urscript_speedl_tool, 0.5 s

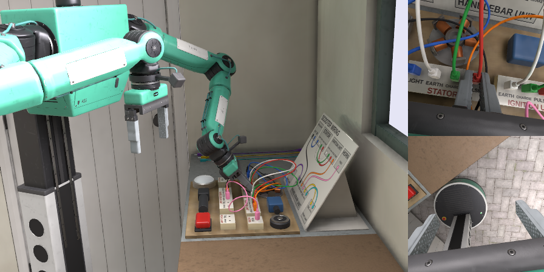R -137 296 1026, 0 100 0, -43 0 -90, 110. L 128 623 1523, 63 78 0, -1 0 -100, 11. Base. Camera 671, -1 27 96, 100 5 0

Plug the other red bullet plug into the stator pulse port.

speedl(in_tool([0.001, 0.000, 0.000, 0.00, 0.00, 0.00]), a=5) # right
rq_move(0) # right
speedl(in_tool([-0.002, 0.000, 0.002, 0.00, 0.01, 0.00]), a=5) # left
rq_move(255) # left
set_base([0.000, 0.000, 0.000])
